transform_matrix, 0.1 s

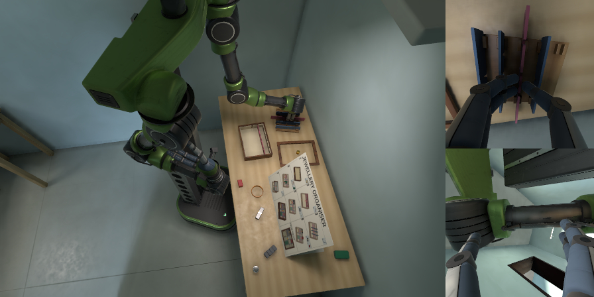R 67 -219 1421, -76 9 64, -63 8 -77, 126, tips 0 -75 146, 12 74 147, -12 74 147. L 411 425 849, -1 5 -100, -19 98 5, 5, tips 0 12 146, 12 -10 147, -12 -10 147. Base. Camera 355 -552 2184, -18 43 -88, 95 30 -4
right matrix: 0.123 -0.634 -0.763 0.067 0.992 0.082 0.092 -0.219 0.004 -0.769 0.639 1.421; gripper: 0.126; thumb: 0.000 -0.075 0.146; index: 0.012 0.074 0.147; middle: -0.012 0.074 0.147
left matrix: -0.981 -0.191 -0.013 0.411 -0.192 0.980 0.047 0.425 0.004 0.049 -0.999 0.849; gripper: 0.005; thumb: 0.000 0.012 0.146; index: 0.012 -0.010 0.147; middle: -0.012 -0.010 0.147
base: 0.000 0.000 0.000

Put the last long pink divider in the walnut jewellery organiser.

left matrix: -0.981 -0.191 -0.013 0.410 -0.192 0.980 0.047 0.425 0.003 0.049 -0.999 0.838; gripper: 0.000; thumb: 0.000 0.006 0.146; index: 0.012 -0.005 0.147; middle: -0.012 -0.005 0.147
